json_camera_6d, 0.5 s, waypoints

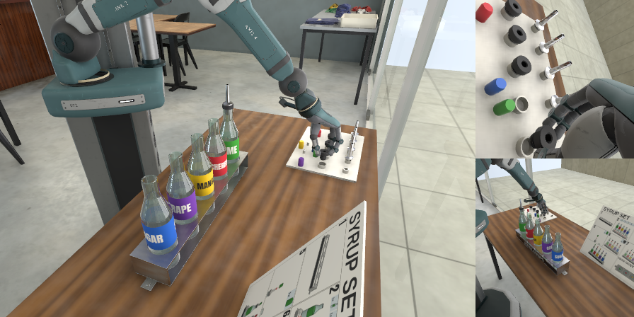R 261 -22 859, 4 95 31, 97 -11 22, 22, tips 15 28 124, 24 66 126, 6 64 125. Base. Camera 506, -1 -84 -54
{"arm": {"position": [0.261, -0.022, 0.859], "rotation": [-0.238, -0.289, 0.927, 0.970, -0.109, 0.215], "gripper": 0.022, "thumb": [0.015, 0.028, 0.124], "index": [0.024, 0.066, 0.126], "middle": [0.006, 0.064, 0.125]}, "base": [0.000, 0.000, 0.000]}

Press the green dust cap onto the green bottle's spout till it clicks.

{"arm": {"position": [0.258, -0.017, 0.855], "rotation": [-0.232, -0.288, 0.929, 0.972, -0.104, 0.211], "gripper": 0.007, "thumb": [0.016, 0.036, 0.122], "index": [0.023, 0.061, 0.124], "middle": [0.006, 0.061, 0.124]}, "base": [0.000, 0.000, 0.000]}
